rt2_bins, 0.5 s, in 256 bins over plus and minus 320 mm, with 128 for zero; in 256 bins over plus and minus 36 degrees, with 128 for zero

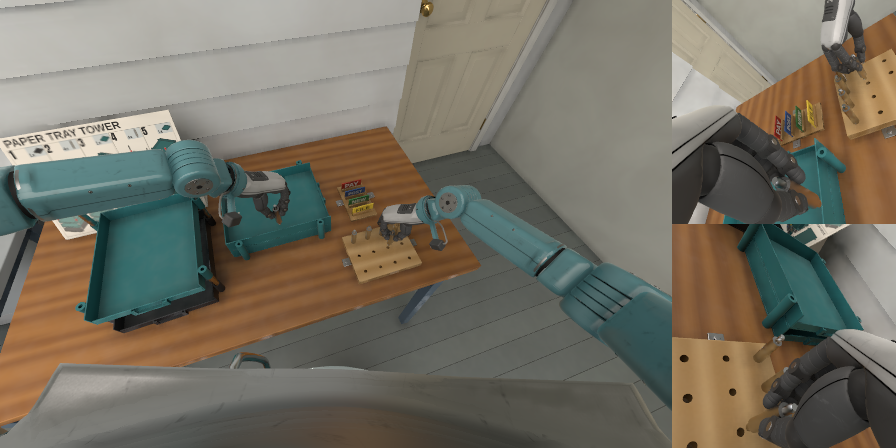R 492 -138 89, 0 0 -100, 47 88 0, 8, tips 15 33 124, 24 55 126, 7 58 126. L 469 151 218, 0 -1 -100, -72 70 -1, 8, tips 14 -35 125, 24 -56 126, 6 -59 125. Base. Camera 104 2 716, 56 2 -83, 3 -100 0

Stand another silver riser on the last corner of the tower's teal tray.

0 121 134 164 128 128 102 255 128 128 128 128 128 128 128 128 128 128 128 128 128 128 128 255 128 128 128 128 128 128 128 128 128 128 128 128
